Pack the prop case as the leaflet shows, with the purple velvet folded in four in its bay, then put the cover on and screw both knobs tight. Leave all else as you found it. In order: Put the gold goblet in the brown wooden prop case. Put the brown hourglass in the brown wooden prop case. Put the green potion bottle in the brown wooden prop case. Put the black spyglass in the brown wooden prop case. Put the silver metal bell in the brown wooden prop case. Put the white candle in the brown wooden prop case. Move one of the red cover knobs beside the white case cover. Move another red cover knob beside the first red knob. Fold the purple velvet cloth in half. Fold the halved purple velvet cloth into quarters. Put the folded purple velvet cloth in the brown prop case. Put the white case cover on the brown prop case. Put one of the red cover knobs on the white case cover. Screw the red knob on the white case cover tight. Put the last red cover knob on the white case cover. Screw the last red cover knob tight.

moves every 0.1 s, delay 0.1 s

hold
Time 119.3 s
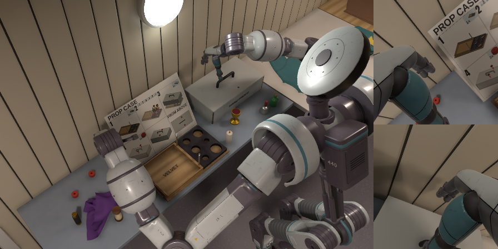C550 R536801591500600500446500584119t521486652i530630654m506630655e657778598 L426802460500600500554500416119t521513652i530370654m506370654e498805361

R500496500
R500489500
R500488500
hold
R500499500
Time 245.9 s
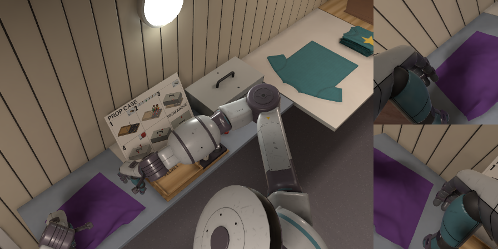C550 R451814434501600499422501563067t521514653i530602655m506602655e574731466 L396814380501600499558499419067t521486653i530399655m505398654e389771246

hold
hold
hold
hold
R501500499
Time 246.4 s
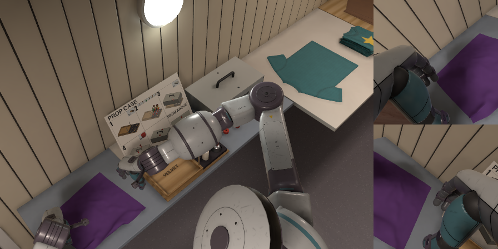C550 R451811435501600499422502562068t521514653i530602655m506602655e575729466 L394811381501600499558499419068t521487653i530398655m505398654e388769246

L501500500
R500500500
hold
hold
R488515504 L498517508500495500500
R476531508 L496534516500490500500
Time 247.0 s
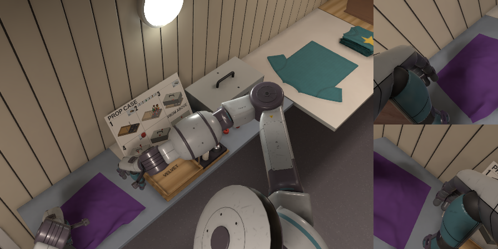C550 R451811435501600499422502562068t521514653i530602655m506602655e575729466 L395811381501600499558499419068t521487653i530398655m505398654e388769246

R469541511500500500500e468521500 L495543520500488500500
R468540512501500501500e469518499 L494542521500489500500e501521524
R470538510e470520498 L496540519501489501500e502520524
R471535509e472522497 L497537517501489502500e503520522
R475537507e475524497 L498539514501491501500e504522519
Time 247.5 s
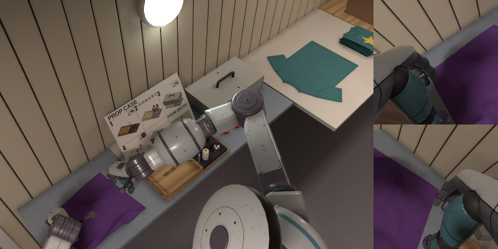C550 R436829440501600499422501562068t521514653i530602655m506602655e559739465 L392831390501600500573499432068t521487653i530398655m505398654e388780258

R478536507501500502500e479523496 L497536512501493501500e505519515
R487535505e486522497 L498533507
R495530501e492519498 L499527503
R501524499e497516499 L501522499
R501518500e500512500 L501515499
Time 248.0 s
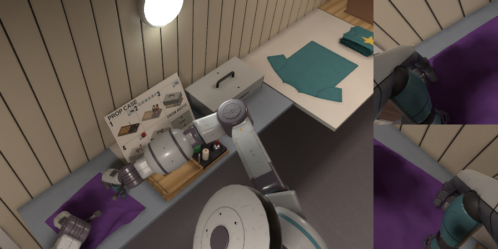C550 R427848443501600500422500562068t521514653i530602655m506602655e549750463 L391849395501600500580500439068t521487653i530398655m505398654e391789264

R500509500 L500508500
hold
R500506500
Rt501500500
Rt501504500i500498500m500499500 Lt500497500i500502500m500501500
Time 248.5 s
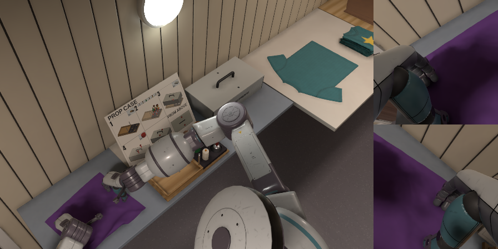C550 R427852443500600500422500562068t521513653i530602655m506602654e549753463 L391852395500600501580500439068t521487653i530398655m505398654e391791264

Rt501507500i500495500m500495500 Lt500494500i500505500m500505500
Rt501506500 L500505500499501499500
Ri500495500m500495500 L499505500499500499500i500505500
Rt501505500i500495500m500495500 Lt500496500i500505500m500504501
Ri500495500m500495500 Lt500496500i500505500m500504501
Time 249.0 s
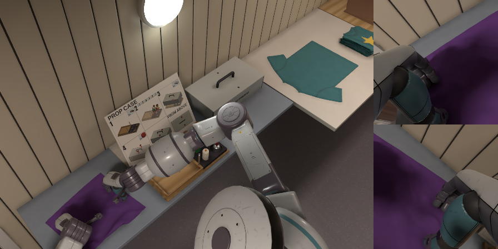C550 R427852443500600500422500562061t521516653i530597655m506597654e549753463 L391852395501600500580500439059t521482653i530402655m505403654e391791265

Ri500495500m500495500 Li500505500m500504500
Rt500505500i500495500m500495500 Lt500496500i500505500m500504500
Ri500495500m500495500 L500506500t500496500i500505500m500504500
Rt500505500i500495500m500495500 Lt500496500i500505500m500504500
Rt501506500i500495500m500495500 Lt500496500i500505500m500504500
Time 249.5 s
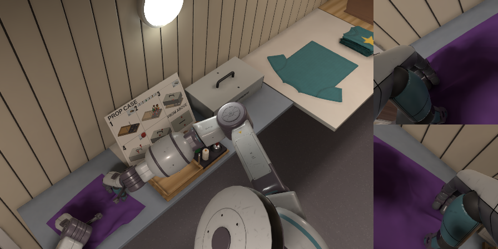C550 R427852442500600500422500562052t521518653i530591655m506589654e549753463 L391852395501600500580500440050t521479653i530408655m506408654e391791265

R500506501i500495500m500495500 Lt501496500i500506500m500504500
Rt501506500i500495500m500495500 Lt501496500m500504500
R500506501500500499500t501506500i500495500m500495500 Lt501496500i500506499m500504500
Rt500506500i500495500m500495500 Lt500496500i500507499m500504500
Rt500506500i500495500m500495500 Lt500496500m500504500
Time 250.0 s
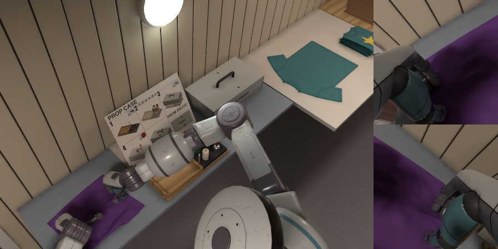C550 R427851443500600500422500562040t521523653i530585655m506582654e549752463 L391852395501600501580500440040t521475653i530413654m506414654e391791264

Rt500506500i500495500m500495500 Lt500496500i500504500m500504500
Rt500506500i500495500m500495500 Lt500495500i500503500m500504500
Rt500507500i500495500m500495500 Li500503500m500504500
Rt500507500i500495500m500495500 Lt500494500i500504500m500504500
Rt500508500i500495500m500495500 Lm500504501
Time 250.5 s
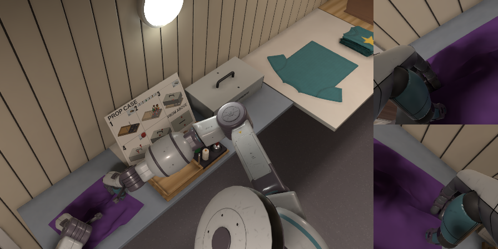C550 R427851443500600500422500562028t521528654i530578655m506574654e549752463 L391852395501600500580499439032t521472653i529419654m506421654e391791265

Rt500508500i500495500m500495500 Lt500494500i500504501m500504501
Rt500509499i500495500m500495500 Lt501493500i500504500m500505500
Rt501510499i500494500m500495500 L499506500t501493500i500505500m500505500
Rt501510499i500494500m500495500 Lt500494500i500506500m500505500
Rt501507500i500494500m500495500 Lt500493500i500505500m500505500
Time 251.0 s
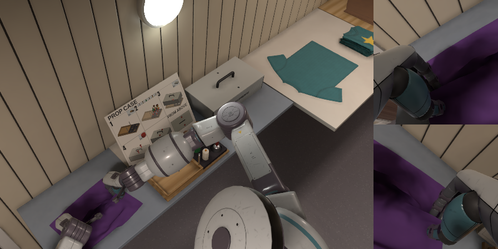C550 R427851443500600500422500562011t521536654i530570655m506567655e548752463 L391852395501600500580499439019t521465654i529424655m506428655e391791265

Rt500506500i500494500m500495500 Lt500493500i500506500m500505500
Rt500506500i500494500m500496500 Lt500492499i500506500m500505500
Rt500508499i500495499 Lt500491499i500506500m500505500
Rt500508499 Lt500490499i500506500m500506500
Rt500509499 Li500507499m500505499
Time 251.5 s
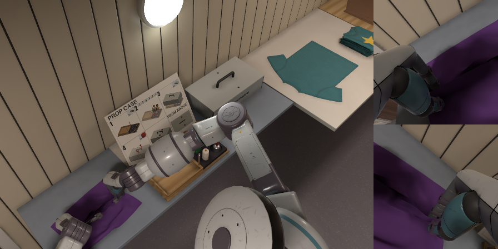C550 R428851442500600500422500562000t521541654i530561654m506561655e549752463 L392852395501600500580499439004t521459654i529433655m506435655e391791265

Rt500509498i500497499m500498499 Lt500493500m500504500
Rt501518495i500491497m500495498 Lt501492499i500504499
Rt502526491i499486494m501492496 Lt501492498i500505499m500503499
Rt503529489i499484493m501493496 Lt502482494i500512496m501506497
Lt503473490i499518493m501509495
